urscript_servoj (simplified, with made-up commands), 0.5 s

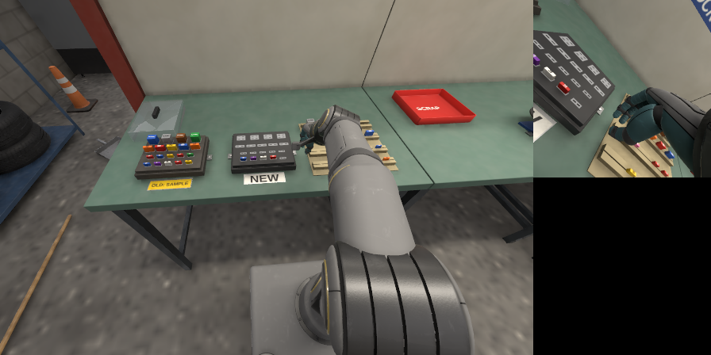R joints 45 -20 35 123 30 33 -28, 454 -6 85, 11 -1 -99, 99 0 11, 14, tips 13 26 104, 21 53 105, 5 53 105. Torso joints 403. Base. Camera 14 153 505, 62 -5 -78, -8 -100 0
servoj([0.7827, -0.3438, 0.6024, 2.1498, 0.5226, 0.5706, -0.4806])
rq_move(211)
set_thumb([0.013, 0.026, 0.104])
set_index([0.021, 0.053, 0.105])
set_middle([0.005, 0.053, 0.105])
set_torso([0.403])
set_base([0.000, 0.000, 0.0000])

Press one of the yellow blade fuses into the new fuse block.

servoj([0.7558, -0.1614, 0.2925, 2.1586, 0.7085, 0.5460, -0.9544])
rq_move(210)
set_index([0.021, 0.052, 0.105])
set_base([0.000, 0.000, 0.0003])
